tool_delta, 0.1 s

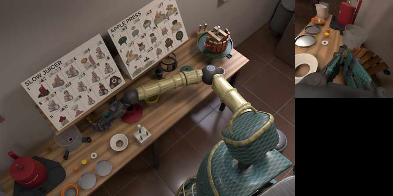R -332 1441 673, -74 54 -41, -48 0 88, 10. Base. Camera 2323, -5 87 50, 100 5 0

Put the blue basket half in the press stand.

R505497484497500502490
